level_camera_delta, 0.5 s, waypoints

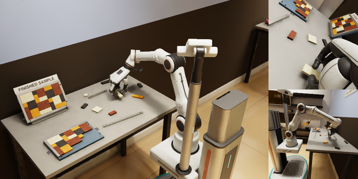R -93 1098 1744, -5 100 -3, -84 -5 -54, 8, tips 24 45 154, 25 85 156, 9 63 89, -14 60 80, -31 59 73. Base. Camera 1982, 1 52 86, 100 -2 0

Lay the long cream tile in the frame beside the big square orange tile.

R459483390499534504492t501511496i502490496m500501500r500500500l500500499 B500500500
